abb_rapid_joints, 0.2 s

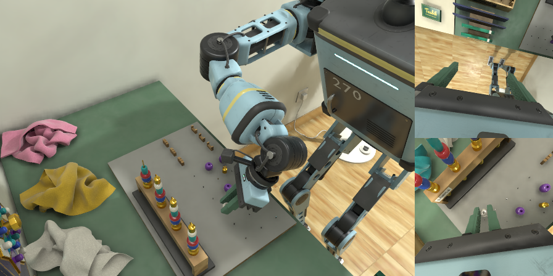R joints 115 5 -98 89 60 -96 -63, 546 -7 88, 43 -27 -86, -53 -85 0, 16. L joints 24 128 29 119 134 -89 40, 356 325 352, 0 0 -100, 0 -100 0, 110. Torso joints 399. Base. Camera 821 311 743, -40 -57 -72, -82 57 0
T_ROB_R: MoveAbsJ [114.6,4.9,-97.7,89.4,60.0,-96.4,-62.7], vmax, fine, tool0;
T_ROB_R: g_MoveTo 16.1;
T_ROB_L: MoveAbsJ [23.6,128.1,28.7,118.7,134.0,-89.1,39.6], vmax, fine, tool0;
T_ROB_L: g_MoveTo 110.0;
Set_torso [398.7];
Set_base [0.0,0.0,0.0];

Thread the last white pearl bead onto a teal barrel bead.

T_ROB_R: MoveAbsJ [117.8,13.5,-96.5,94.9,60.3,-92.5,-73.0], vmax, fine, tool0;
T_ROB_R: g_MoveTo 6.4;
Set_base [0.0,-0.2,0.0];
